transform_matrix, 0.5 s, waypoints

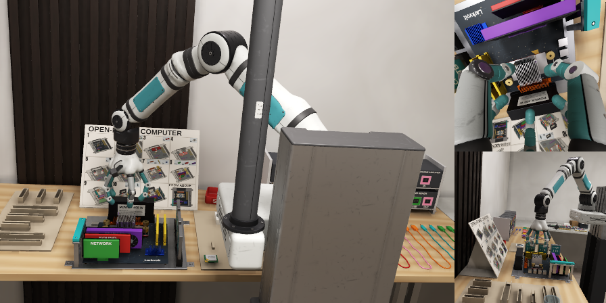R 465 463 137, 0 0 -100, 94 34 -1, 80, tips 0 -50 147, 45 -15 146, 28 38 147, -28 38 147, -45 -15 147. Base. Camera -950 377 805, 93 -15 -33, -12 -99 9
matrix: -0.343 0.939 -0.005 0.465 0.939 0.343 -0.004 0.463 -0.002 -0.006 -1.000 0.137; gripper: 0.080; thumb: 0.000 -0.050 0.147; index: 0.045 -0.015 0.146; middle: 0.028 0.038 0.147; ring: -0.028 0.038 0.147; little: -0.045 -0.015 0.147
base: 0.000 0.000 0.000

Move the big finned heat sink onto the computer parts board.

matrix: -0.008 1.000 0.004 0.467 1.000 0.008 -0.005 0.459 -0.005 0.004 -1.000 0.116; gripper: 0.082; thumb: 0.000 -0.049 0.147; index: 0.047 -0.015 0.146; middle: 0.029 0.040 0.147; ring: -0.029 0.039 0.147; little: -0.047 -0.015 0.147
